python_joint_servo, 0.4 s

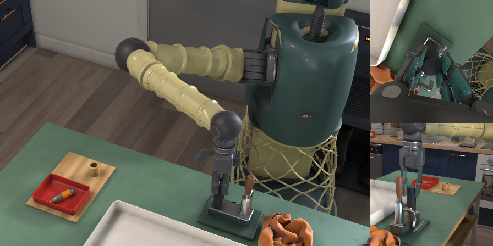R joints 130 55 64 103 113 93 -44, 697 -324 999, 1 0 -100, -100 5 -1, 29. Torso joints 439. Camera 1939 -403 2323, -75 -2 -66, -6 100 4
arm.servo_j([2.277, 0.965, 1.126, 1.802, 1.976, 1.628, -0.760])
arm.gripper.move(0.029)
torso.move(0.439)

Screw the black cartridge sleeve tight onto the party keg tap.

arm.servo_j([2.351, 0.947, 1.023, 1.807, 2.011, 1.583, 0.063])
arm.gripper.move(0.000)
